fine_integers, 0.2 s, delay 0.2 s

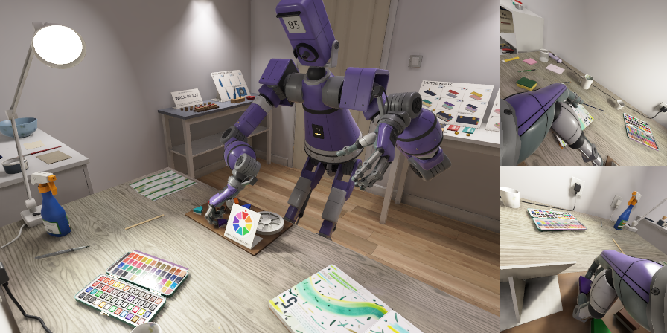R 581 -46 760, 14 20 -97, 82 -57 1, 18, tips 17 25 107, 17 71 108, 6 43 75, -10 40 66. L 484 325 1057, 47 -62 -62, -69 -70 18, 96, tips 15 12 123, 21 -106 124, 4 -106 125, -13 -107 122. Base. Camera 1134 571 1342, -69 -61 -40, -66 75 -1
58147,-4646,75993,-26692,-13981,-3356,1758,1675,2460,10672,1687,7092,10789,587,4344,7453,-1036,4005,6580,48351,32454,105710,23216,-8415,9998,9600,1503,1198,12309,2111,-10564,12424,396,-10617,12530,-1256,-10692,12153,0,0,0

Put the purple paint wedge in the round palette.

58139,-4670,76138,-26690,-13975,-3382,1351,1679,2475,10605,1699,6617,10813,687,4344,7454,-936,4005,6581,48340,32445,105732,23216,-8419,10003,9600,1501,1196,12309,2112,-10563,12425,395,-10616,12531,-1257,-10692,12153,-28,-8,1
